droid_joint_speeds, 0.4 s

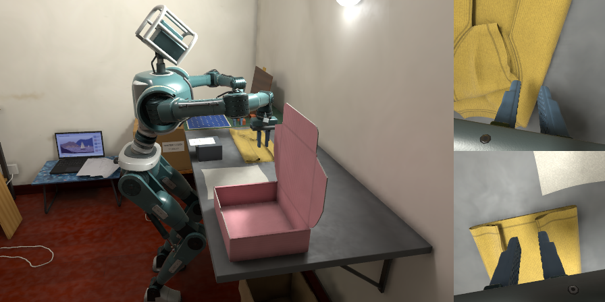R joints 102 26 -104 95 -80 81 -33, 468 -86 84, 0 -1 -100, -99 -17 1, 24. L joints 81 54 -78 124 88 -96 -11, 373 197 86, 1 0 -100, -99 -17 -1, 23. Torso joints 311. Base. Camera 262 -1492 666, 3 92 -40, 100 -3 0

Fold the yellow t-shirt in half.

[0.01, 0.01, 0.00, 0.11, -0.08, 0.00, -0.24, 0.75, 0.10, -0.15, -0.07, -0.27, 0.02, 0.01, 0.18, 0.75, -0.004, 0.000, 0.000, 0.000]
